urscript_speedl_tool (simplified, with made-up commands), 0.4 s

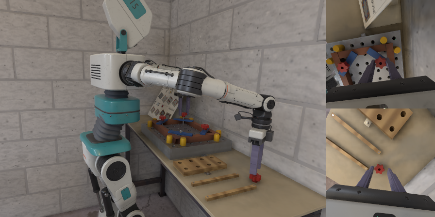R 372 373 747, 0 100 0, 60 0 80, 52. L 145 292 1331, 0 100 0, 93 0 36, 41. Base. Camera 424, 1 19 98, 100 -3 0

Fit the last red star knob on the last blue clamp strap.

right: speedl(in_tool([0.000, 0.000, 0.000, 0.00, 0.00, 0.00]), a=5)
right: rq_move(152)
left: speedl(in_tool([0.004, 0.001, 0.008, 0.00, 0.00, 0.00]), a=5)
left: rq_move(193)
set_base([0.000, 0.000, 0.000])
